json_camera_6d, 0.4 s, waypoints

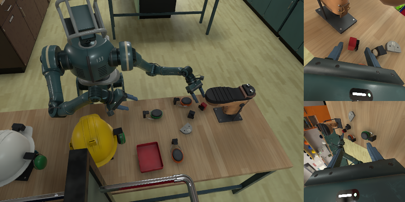R -112 14 1018, 71 22 67, -63 63 46, 72. L 330 -17 1308, 48 86 17, -75 50 -44, 66. Base. Camera 1087, 4 -61 -79
{"right": {"position": [-0.112, 0.014, 1.018], "rotation": [0.316, 0.746, -0.586, -0.628, 0.628, 0.460], "gripper": 0.072}, "left": {"position": [0.330, -0.017, 1.308], "rotation": [0.461, -0.084, -0.884, -0.749, 0.497, -0.438], "gripper": 0.066}, "base": [0.000, 0.000, 0.000]}

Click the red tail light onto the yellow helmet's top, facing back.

{"right": {"position": [-0.112, 0.014, 1.018], "rotation": [0.320, 0.744, -0.587, -0.626, 0.631, 0.459], "gripper": 0.072}, "left": {"position": [0.357, 0.040, 1.326], "rotation": [0.453, -0.080, -0.888, -0.750, 0.505, -0.428], "gripper": 0.066}, "base": [0.000, 0.000, 0.000]}
